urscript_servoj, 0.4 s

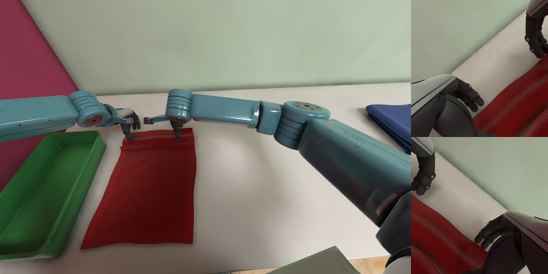R joints 80 16 -79 84 34 -81 82, 614 -42 850, 2 9 -100, 98 -21 0, 51, tips 15 14 124, 21 80 126, 4 80 126. L joints 106 26 -117 79 69 -38 60, 649 116 850, -2 -8 -100, -98 21 0, 52, tips 15 -14 124, 21 -80 125, 4 -80 125. Torso joints 241. Base. Head -16 48. Camera 171 -22 1294, 64 -18 -74, -28 -96 0
servoj([1.3998, 0.2781, -1.3874, 1.4734, 0.5973, -1.4083, 1.4317]) # right
rq_move(120) # right
set_thumb([0.015, 0.014, 0.124]) # right
set_index([0.021, 0.080, 0.126]) # right
set_middle([0.004, 0.080, 0.126]) # right
servoj([1.8441, 0.4493, -2.0491, 1.3864, 1.1958, -0.6618, 1.0542]) # left
rq_move(118) # left
set_thumb([0.015, -0.014, 0.124]) # left
set_index([0.021, -0.080, 0.125]) # left
set_middle([0.004, -0.080, 0.125]) # left
set_torso([0.241])
set_base([0.000, 0.000, 0.0000])
set_head([-0.2802, 0.8389])

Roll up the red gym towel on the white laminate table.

servoj([1.3791, 0.2706, -1.3952, 1.4403, 0.5776, -1.3741, 1.4299]) # right
rq_move(107) # right
set_thumb([0.015, 0.011, 0.124]) # right
set_index([0.021, 0.082, 0.126]) # right
set_middle([0.004, 0.083, 0.126]) # right
servoj([1.8111, 0.4324, -2.0483, 1.3479, 1.1818, -0.6415, 1.0508]) # left
rq_move(106) # left
set_thumb([0.015, -0.011, 0.124]) # left
set_index([0.021, -0.082, 0.125]) # left
set_middle([0.004, -0.082, 0.125]) # left
